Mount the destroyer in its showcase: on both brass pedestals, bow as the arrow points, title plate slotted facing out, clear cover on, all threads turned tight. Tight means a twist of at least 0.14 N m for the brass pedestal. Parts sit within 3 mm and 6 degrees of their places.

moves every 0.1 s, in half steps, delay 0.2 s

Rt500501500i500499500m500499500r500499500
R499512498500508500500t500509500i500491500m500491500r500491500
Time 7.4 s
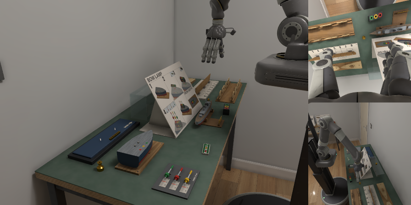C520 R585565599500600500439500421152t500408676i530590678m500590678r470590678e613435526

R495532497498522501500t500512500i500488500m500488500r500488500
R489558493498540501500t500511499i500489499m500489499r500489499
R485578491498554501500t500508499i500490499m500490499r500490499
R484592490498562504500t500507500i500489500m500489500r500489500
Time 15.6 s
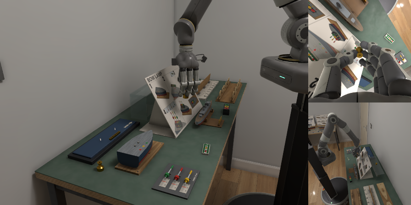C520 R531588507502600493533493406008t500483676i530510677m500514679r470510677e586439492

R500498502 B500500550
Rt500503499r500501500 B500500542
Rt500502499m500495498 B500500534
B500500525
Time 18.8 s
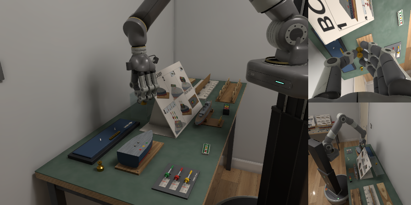C520 R479586490506600495572492431008t500483676i530509677m500514679r470509677e549453481

R405550547499476502500t500502499i500501500r500501500e444594576
R411562543499476502500e445604561
R425576533501476503500e451608549
R445586525501478504500e463602540
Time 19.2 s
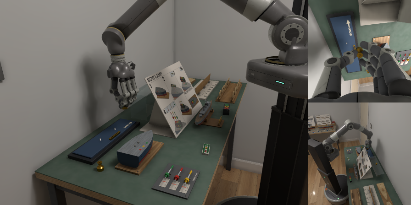C520 R458597500507600496584491446009t500483676i530510677m500514679r470510677e536474497

R465580515501482504500t500503499e475586536
R483564505501486503500t500504499i500499500m500494498r500499500e488562530
R496540501501492503500e497534522
R499516497
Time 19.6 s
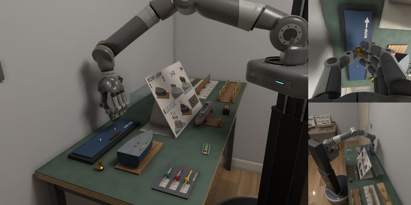C520 R450614504508600497590492458008t500483676i530510677m500514679r470510677e530494505

hold
Rt500503499m500495498r500501500
Rt500502499i500501500
hold
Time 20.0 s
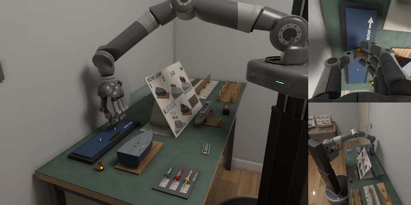C520 R450616504507600498591493459008t500483676i530509677m500514679r470510677e530496506

R501502498t500501499m500496498
R501512496500498500500t500502499m500495498
R500520494t500504499
R499520496t500505498i500499500m500494498r500499500
R501514498t500506498
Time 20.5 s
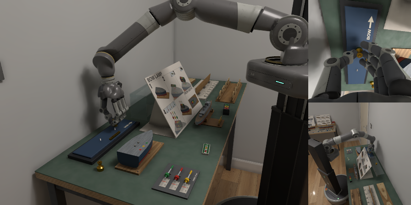C520 R450618503507600498591493460009t500482676i530510677m500514679r470510677e529497505

R500510500
R500508500
Rt500504499
hold
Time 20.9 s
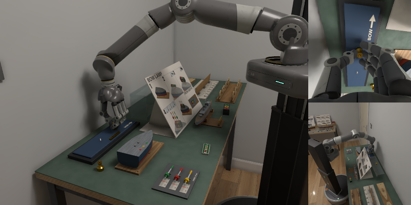C520 R449621503506600498591493460008t500483676i530509677m500514679r470509677e528499505

Rt500503499
Rm500495498
R500504500501504498500t500504499m500493498
R500502500500526500500t500511496i500496498m500490496r500496498
R502500501499552502500t500517493i500493497m500486495r500493497
R502500501499576502500t500519491i500492496m500485493r500492496
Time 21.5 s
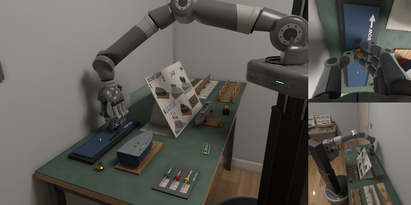C520 R449621503506600497588493453008t500484676i530509677m500514679r470509677e528499505

R502500501500592500500t500519491m500484493
R503500499500598500500i500496499m500483493r500496499
R503500499500600500500i500498500m500482493r500498500
R503500499500602500500
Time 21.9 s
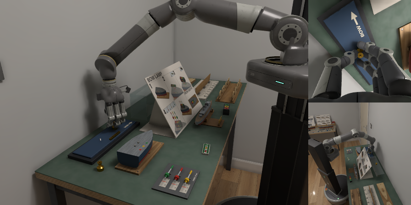C520 R449621504503600494541493409007t500486675i530501673m500515679r470501673e529496504

R503500497500602500500m500481493
R503500497502600501500
R501500496502602501500
R501500496500604500500
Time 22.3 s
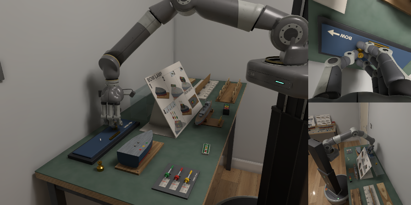C520 R450621504497600493465493406006t500486675i530500674m500516679r470500674e529491500

R499500496501604498500
R499500497501604498500
R499500497503604499500
R497500497503606499500
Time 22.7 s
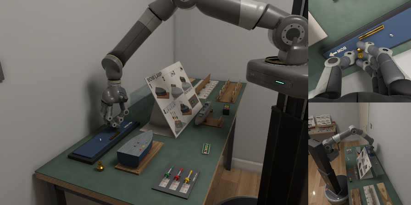C520 R450621504493600497409493460006t500486675i530500674m500516679r470500674e528488492

R497500497501608498500
R496500499500610500500
R496500499500610500500
R496500501501608498500
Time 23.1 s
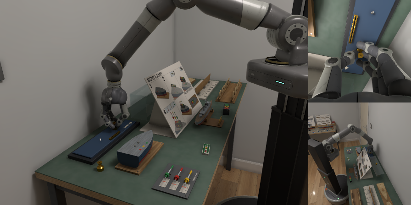C520 R450621503493600502409493540006t500486675i530500674m500515679r470500674e526488479

R497500501501610498500
R497500501501610498500
R497500503501610498500
R497500503500610500500
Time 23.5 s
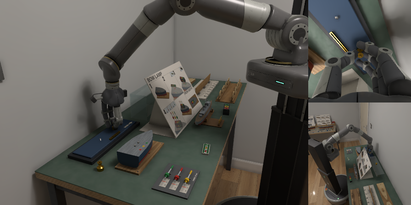C520 R450621503498600507469493595006t500486675i530500674m500516679r470500674e524493467

R499500504500610500500
R499500504498610499500
R501500504498610499500
R501500504500610500500
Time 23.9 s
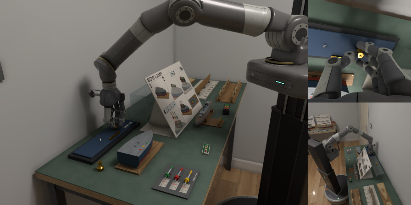C520 R449621503504600506550493586006t500486675i530500674m500515679r470500674e522501460

R502500505500610500500t500517493m500480492
R502500505500610500500
R503500503499610502500
R503500503499610502500
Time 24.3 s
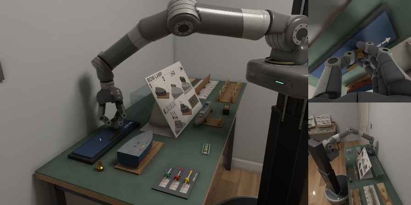C520 R449621503507600502598493520006t500486675i530500674m500515679r470500674e521508458

R504502501498610499500
R504502501500606500500
R504500501500590500500
R504500499500568500500
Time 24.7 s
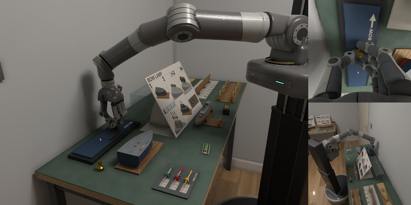C520 R449621504506600496581493441006t500486676i530500674m500516679r470500674e521512457

R504500499500536500500
hold
hold
R503502497500496500500t500512495m500485494
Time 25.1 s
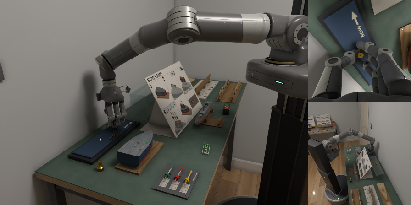C520 R449621504504600494558493419006t500486676i530500674m500515679r470500674e521514455

R503502497500486500500t500503499m500496499
R503500497500460500500t500499500i500501500m500501500r500501500
R503502497500432500500t500498500i500503500m500503500r500503500
R503502497500410500500t500497499i500504500m500504499r500504500
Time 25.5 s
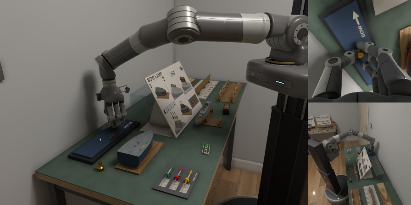C520 R449621504505600495569493428008t500485676i530500674m500516680r470500674e521513456

R501502496500394500500t500496500i500507501m500505500r500507501
R501502496500388500500t500495500i500511503m500502500r500511503
R501500498500388500500i500512503m500500499r500512503
R502500501500390500500t500497500i500510503m500498499r500510503
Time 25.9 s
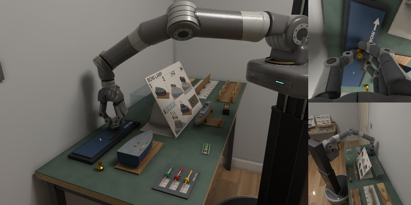C520 R450621503507600499600493494017t500480676i530507675m500520679r470507675e521509458

R501500498500390500500
R501500498500390500500
R500498500500392500500i500502501m500499500r500502501
R502498501500392500500t500502500
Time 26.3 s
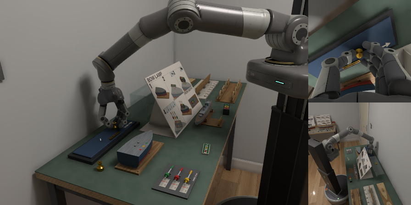C520 R450622503505600504570493571018t500477676i530516677m500519678r470516677e522503461

R502500501500390500500
R500500500500390500500
R500500500500392500500t500502500
R502500501500392500500
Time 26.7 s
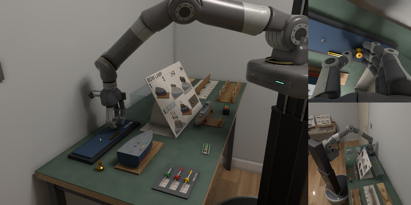C520 R450621503500600507494493600016t500479676i530517678m500518678r470517678e523495466

R502498501500390500500
R500500500500390500500
R499500502500392500500
R499500502498392499500
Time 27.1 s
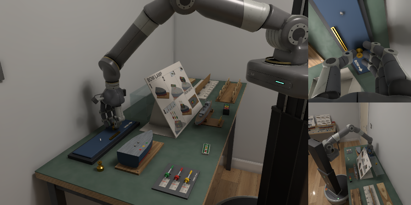C520 R450621503495600505422493562015t500480676i530517678m500518678r470518678e525489475

R501500503498392499500
R499500502500394500500
R500500500500394500500t500501499
R501500498500396500500
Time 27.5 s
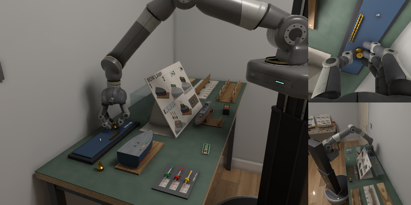C520 R450621503493600499402493484015t500480676i530517678m500518678r470518678e527488488

R500500500500396500500
R499500502498396499500
R500502500498396499500
R498500499500396500500
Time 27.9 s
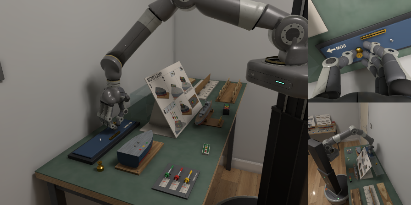C520 R450621503496600495443493418014t500481675i530517678m500518678r470518678e529490498

R500500500500396500500t500499501
R500500500500396500500
R500500500500396500500
R501502498500406500500
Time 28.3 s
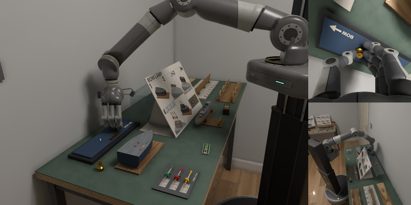C520 R450621503501600493520493402015t500480676i530517678m500518678r470518678e529495504

R498500499500422500500
R500500500500446500500
R500500500500476500500
hold
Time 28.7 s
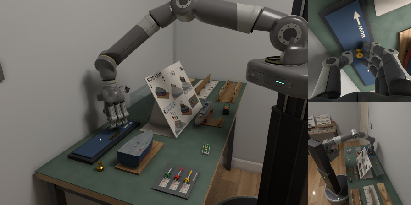C520 R450621503505600495571493430015t500480676i530517678m500518678r470518678e529498506

hold
Rt500505500i500496500m500495500r500496500
Rt500506500i500495500r500495500
Rt500501500i500495500m500494500r500495500
Ri500495500m500499500r500495500
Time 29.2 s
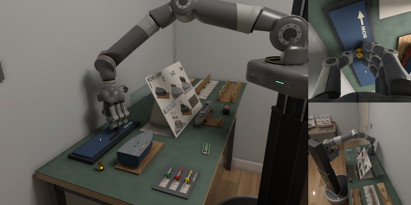C520 R450621503505600495573493432012t500481676i530516678m500516678r470516678e529498506

Ri500495500r500495500
Ri500495500m500500499r500495500
Rt500506498i500499499m500496498r500499499
Rt500507498i500500499m500495499r500500499
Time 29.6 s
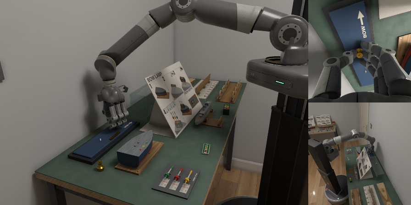C520 R450621503505600495573493432011t500481676i530510678m500515679r470510678e529498506

R500500500500504500500i500500499r500500499
R500500500500526500500t500506498m500494499
R500500500500552500500t500506498i500499500m500493498r500499500
R502500501500576500500i500498499r500498499
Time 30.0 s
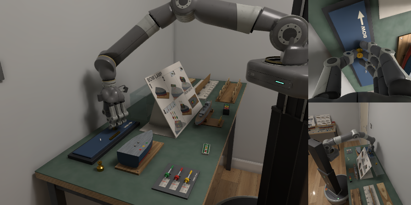C520 R449621503505600495570493429008t500483676i530509677m500515679r470509677e529498506

R502502501500594500500t500507497
R502500501500600500500t500508497i500498499m500492497r500498499
R501500498500600500500
R501502498500602500500t500509497i500498500m500491497r500498500
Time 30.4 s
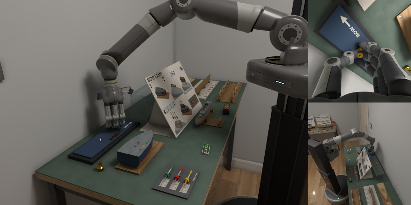C520 R450621504501600493516493401008t500484676i530507677m500515679r470507677e529494503

R501500498500602500500
R501500498500602500500t500510496m500490497
R501500498500604500500t500511495i500498499m500489496r500498499
R501500498500606500500
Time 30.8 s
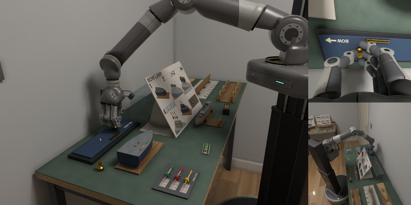C520 R450621504496600495442493419007t500484676i530506676m500515679r470506676e529490497

R501502498500606500500t500513495i500498499m500488496r500498499
R499502497500606500500
R499500497500606500500t500514494i500498499m500487495r500498499
R498500499501608498500
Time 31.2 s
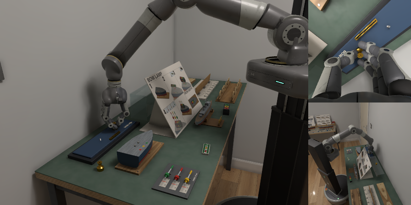C520 R450621503493600499401493486007t500485676i530504676m500515679r470504676e527487487

R498502499501608498500t500515493i500498499m500485494r500498499
R498502499500610500500
R497502501500612500500t500516493i500498499r500498499
R497502501501612498500
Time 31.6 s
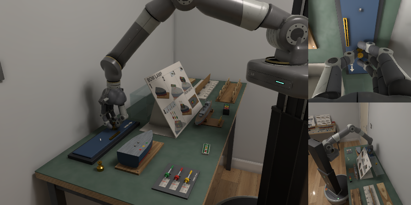C520 R450621503494600504423493563006t500485676i530502675m500515679r470502675e525489474

R497502501501610498500t500518492i500498499m500484493r500498499
R499502502500612500500
R499502504500612500500t500518492i500498500m500482493r500498500
R499502504501612498500
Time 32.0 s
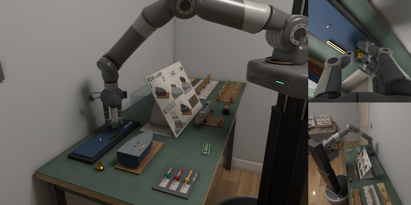C520 R450621503500600507497493600006t500486675i530501674m500515679r470501674e523496464

R501500504500612500500
R502500505500612500500
R502502505498612499500i500499499m500480492r500499499
R502502505498612499500
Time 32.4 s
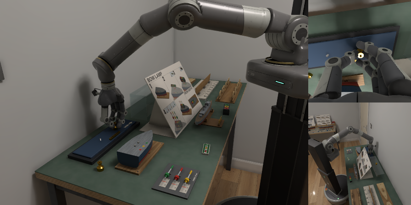C520 R449621503505600505574493567006t500486675i530499674m500516679r470499674e522504459

R503502503500612500500
R506502502500610500500
R506502502499612502500
R506502502500608500500e501520484
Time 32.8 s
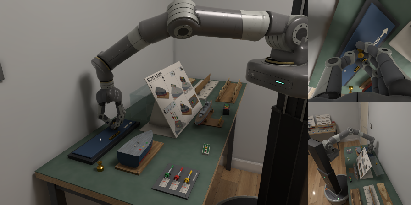C520 R449621503507600500599493488006t500486675i530498673m500516679r470498673e521511458

R504502499500592500500
R504502499500568500500
R503502499500536500500
hold
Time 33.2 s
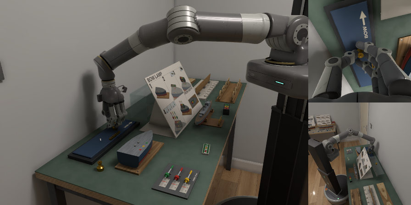C520 R449621504505600495565493424006t500486675i530498673m500516679r470498673e521514456

hold
R503500497500496500500t500513495m500485495
R504500495500486500500t500504499m500496499
R504502495500460500500t500499500i500501500m500501500r500501500
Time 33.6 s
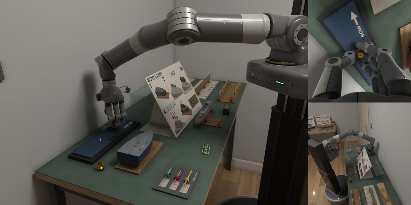C520 R449621504504600494557493418006t500486676i530498673m500516679r470498673e521514455

R503502497500432500500t500498499i500503500m500503500r500503500
R503502497500408500500t500497499i500504500m500504500r500504500
R503502497498394499500t500497499i500507501m500505500r500507501
R503502499498390499500t500495500i500512503m500503499r500512503
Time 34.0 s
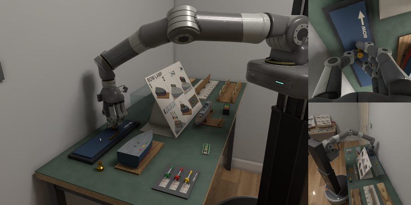C520 R449621504506600497583493444011t500483676i530500673m500517679r470500673e521512457

R502500501500390500500t500496500i500513504m500499499r500513504
R502500501500390500500t500496500i500511503r500511503
R501500498500390500500i500507502r500507502
R500500500500390500500t500501500
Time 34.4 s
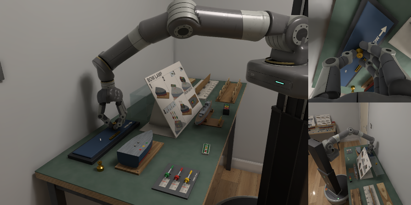C520 R450622503507600502597493525018t500479676i530512676m500520679r470512676e521506459

R500500500500390500500t500503500i500502501r500502501
R502500501500392500500
R503500499500392500500i500501501r500501501
R502498501500392500500
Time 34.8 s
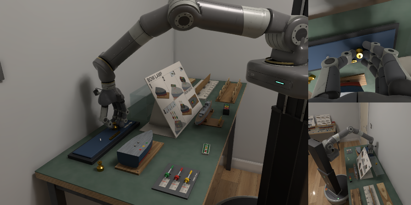C520 R450622503503600506545493589017t500479676i530517678m500519678r470517678e523499463

R500500500500392500500
R499500502500390500500
R502500501500390500500
R502500501500392500500
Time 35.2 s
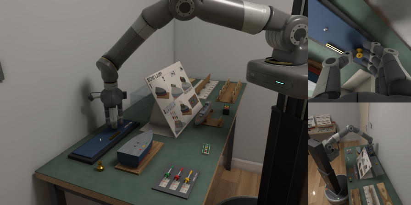C520 R449622503498600507465493593015t500480676i530518678m500518678r470518678e524492470

R502500501500392500500
R499498502498390499500
R499500502498392499500
R499500502500394500500
